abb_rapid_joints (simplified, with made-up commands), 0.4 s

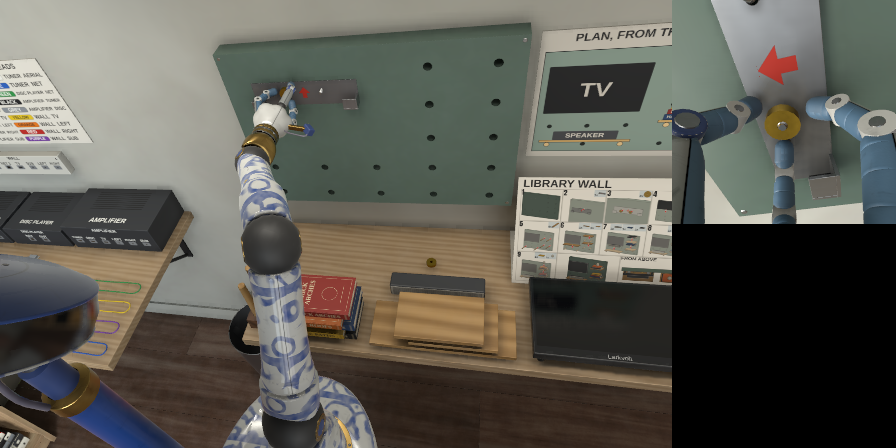R joints 4 24 33 90 -133 36 -12, 751 166 554, 100 1 0, 0 68 -74, 42, tips 0 -29 147, 25 15 147, -25 15 147. Torso joints 494. Base. Camera -204 -298 1186, 63 28 -73, 22 -96 -18
MoveAbsJ [3.8,23.8,32.7,89.9,-133.1,36.2,-12.3], v10, fine, tool0;
g_MoveTo 42.0;
Set_thumb [0.0,-28.9,146.9];
Set_index [25.1,14.7,146.6];
Set_middle [-24.9,14.8,146.8];
Set_torso [494.5];
Set_base [0.0,0.0,0.0];

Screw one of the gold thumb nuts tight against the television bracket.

MoveAbsJ [-5.3,21.9,20.2,89.9,-132.7,33.1,-58.6], v150, fine, tool0;
g_MoveTo 41.8;
Set_index [25.4,14.8,147.1];
Set_middle [-25.1,15.6,146.1];
